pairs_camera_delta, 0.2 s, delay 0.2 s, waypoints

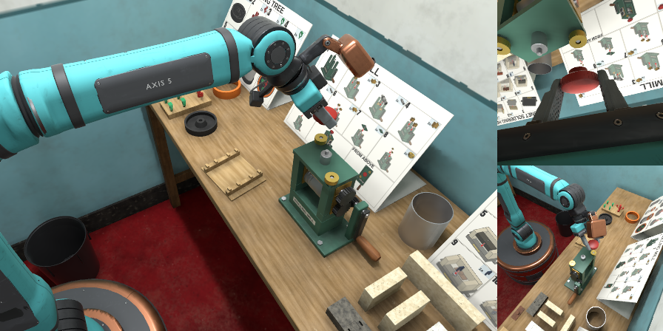R 160 -109 790, 59 42 69, -27 -71 66, 48. Camera 800, 0 -68 -73

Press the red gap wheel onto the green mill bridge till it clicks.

position x=+4 y=+45 z=-21 rotation rx=+0.0 ry=-2.7 rz=-3.6 grip=-10
